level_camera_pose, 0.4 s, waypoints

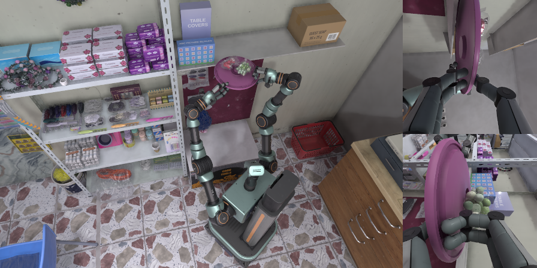R 255 958 1069, -92 8 38, -10 -99 -2, 0, tips 0 -39 140, 12 -22 98, -12 -23 97. L 129 988 1000, 79 -30 54, -21 -95 -22, 3, tips 0 9 146, 12 -11 146, -12 -12 146. Camera 2286, 0 82 57, 100 0 0
R564739517408508538490401498000t500500500i500500500m500500500 L532747500579470554479405478003t500500500i500500500m500500500

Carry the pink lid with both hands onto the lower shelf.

R564739517408508538491400498000t500509499m500499500 L532747500579470554479405478016t500509499i500491500m500492500
